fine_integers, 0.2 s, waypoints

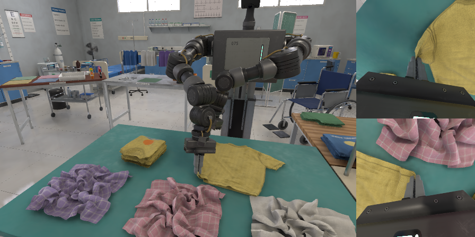R 684 -146 814, 27 0 -96, 41 -91 11, 2. L 458 -159 837, 7 -26 -96, 63 76 -16, 3. Base. Camera 1306 -47 1277, -89 -25 -37, -27 96 0
68440,-14648,81422,29849,6626,4030,231,45751,-15879,83744,9858,27984,-3357,288,0,0,0

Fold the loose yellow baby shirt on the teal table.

68459,-14690,81304,29804,6720,3971,0,45697,-16028,83632,10063,27896,-3365,0,5,0,-5
